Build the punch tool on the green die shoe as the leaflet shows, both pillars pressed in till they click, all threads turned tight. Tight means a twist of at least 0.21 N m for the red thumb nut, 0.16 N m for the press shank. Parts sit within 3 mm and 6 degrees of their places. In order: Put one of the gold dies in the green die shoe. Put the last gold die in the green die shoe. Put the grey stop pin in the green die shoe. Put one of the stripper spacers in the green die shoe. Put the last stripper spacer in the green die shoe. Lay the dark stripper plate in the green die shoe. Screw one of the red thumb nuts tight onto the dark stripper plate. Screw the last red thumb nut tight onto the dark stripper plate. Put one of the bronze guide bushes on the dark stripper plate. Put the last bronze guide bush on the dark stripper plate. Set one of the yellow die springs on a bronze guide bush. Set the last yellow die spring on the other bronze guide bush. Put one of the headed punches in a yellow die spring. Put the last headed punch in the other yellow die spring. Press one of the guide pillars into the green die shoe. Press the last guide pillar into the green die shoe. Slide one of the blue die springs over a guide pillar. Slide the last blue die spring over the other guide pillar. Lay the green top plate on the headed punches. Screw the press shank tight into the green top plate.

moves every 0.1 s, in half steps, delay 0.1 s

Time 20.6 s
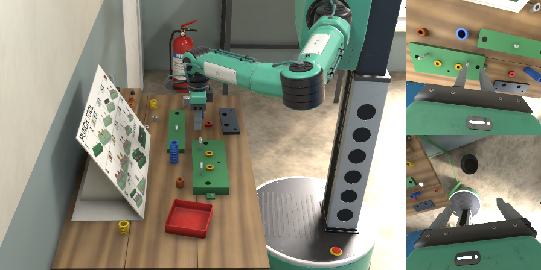C532 R508658761500600500509500600110e559617837 L497712606500600500499500600030e561642536

L433502592
L433502592
L433504592
L432504590e409502579
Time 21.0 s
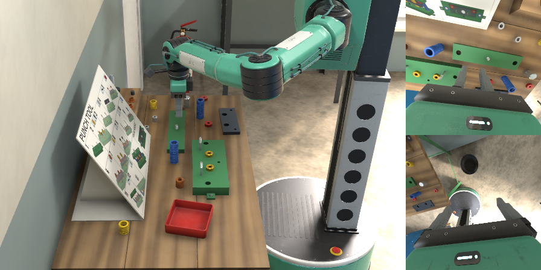C532 R508658761500600500509500600110e559617837 L484713623501600500498500600030e539643549

L434502589
L434500589
L434504589
L434504589
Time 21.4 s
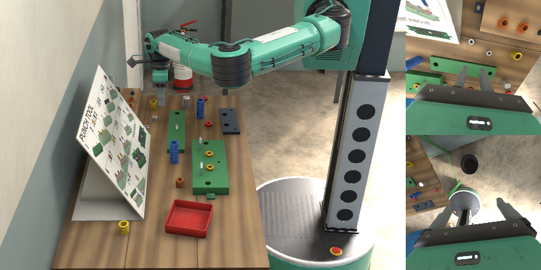C532 R508658762500600500509500600110e559617837 L469714643501600500498500600030e521644566

L434502589e439504600
L434502589
L432502590
L436504585
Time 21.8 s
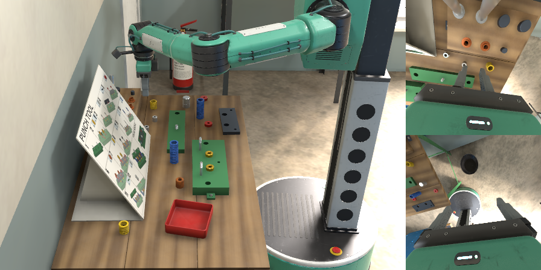C532 R508658762500600500509500600110e559617837 L452715665501600500498500600030e508645587

L442506576
L456512555
L475516531
L490514510
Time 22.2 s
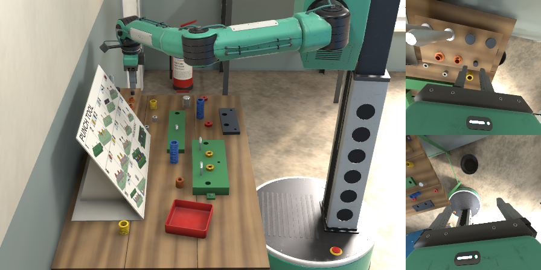C532 R508658762500600500509500600110e559617837 L441717680501600500498500600030e501648607

hold
hold
hold
hold
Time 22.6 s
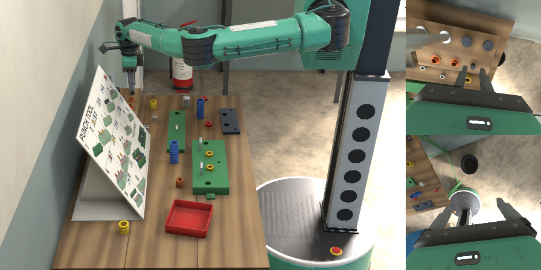C532 R508658762500600500509500600110e559617837 L440718680500600500498500600030e501649610

hold
hold
L502500496
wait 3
L504512499
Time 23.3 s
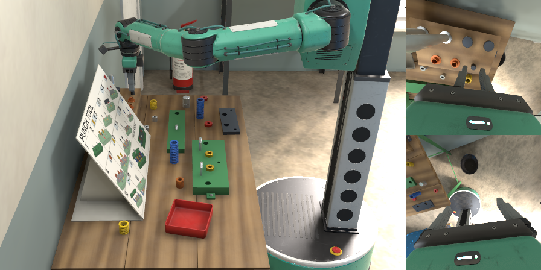C532 R508658762500600499509500600110e559617837 L440719680500600500498500600030e501649609

L504524499e500510507
L503528498e498510511
L500520497
L502512499
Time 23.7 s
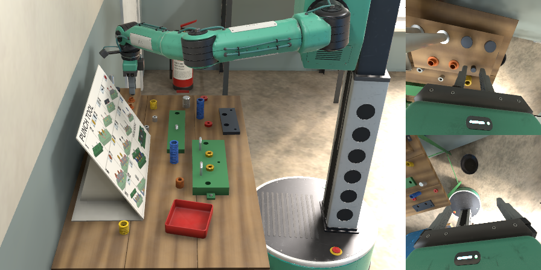C532 R508658762500600499509500600110e559617837 L440723680500600500498500600030e501651610

hold
L502498499
L503498498500502500470
hold
